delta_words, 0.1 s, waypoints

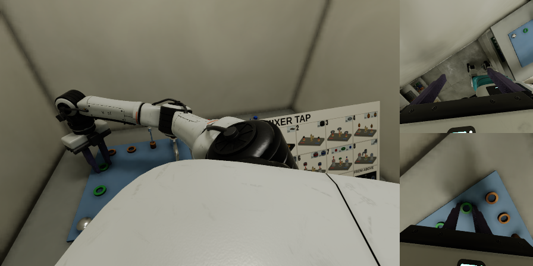R -364 488 451, 0 100 0, 50 0 87, 36. L -278 12 -237, 0 100 0, 18 0 98, 128. Base. Head -79 37. Camera 1390, 0 60 80, 100 0 0

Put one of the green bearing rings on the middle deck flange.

R up 21 cw 1 close 5 L right 0 B500500500 E503500
